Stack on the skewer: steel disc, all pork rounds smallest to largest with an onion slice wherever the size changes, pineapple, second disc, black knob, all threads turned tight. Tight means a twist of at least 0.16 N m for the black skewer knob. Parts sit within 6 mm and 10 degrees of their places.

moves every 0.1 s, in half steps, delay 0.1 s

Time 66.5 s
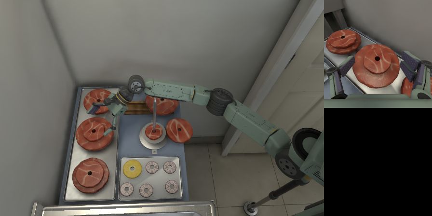C558 R434747384432557454439491579112e565723401

hold
hold
hold
hold
R496510497
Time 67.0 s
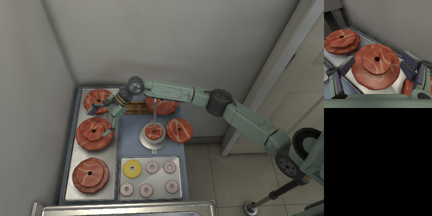C558 R434748384431557455440491579112e565724400

R491518492
R484528487
R481534484502500500500
R482532486
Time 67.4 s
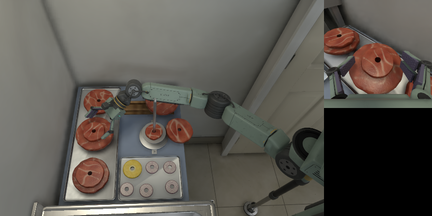C558 R431754382432557455440490579112e562726397

R487522491
R495510495
hold
R500500500
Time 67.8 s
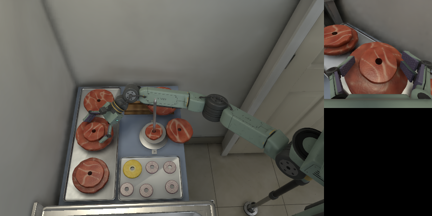C558 R429757380432557455440490579112e560727395

R500500502500500500476
hold
hold
hold
